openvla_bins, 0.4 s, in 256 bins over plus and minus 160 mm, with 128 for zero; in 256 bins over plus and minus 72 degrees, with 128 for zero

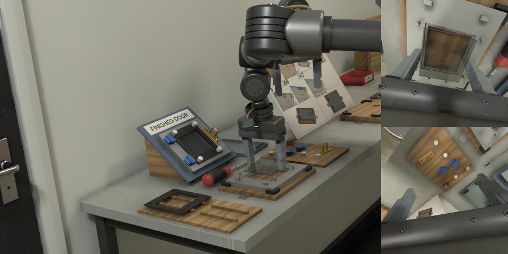R 292 -107 1650, 11 96 27, -93 20 -32, 110. L 191 90 1535, 16 93 32, -78 -8 62, 80. Base. Camera 560, -11 -96 -27

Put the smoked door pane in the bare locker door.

128 128 128 128 128 128 255 128 136 130 130 128 126 172 128 128 128
